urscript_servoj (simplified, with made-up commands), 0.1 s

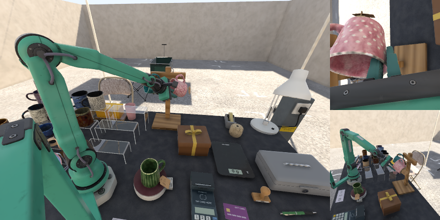R joints -6 -3 122 6 -127, 498 55 290, 81 9 -58, -40 -65 -65, 8. Camera 35 -449 609, 53 67 -52, 79 -62 0
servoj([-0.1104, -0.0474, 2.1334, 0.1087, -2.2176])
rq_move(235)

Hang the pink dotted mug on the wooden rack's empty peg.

servoj([-0.1137, -0.0324, 2.1313, 0.0787, -2.2276])
rq_move(255)
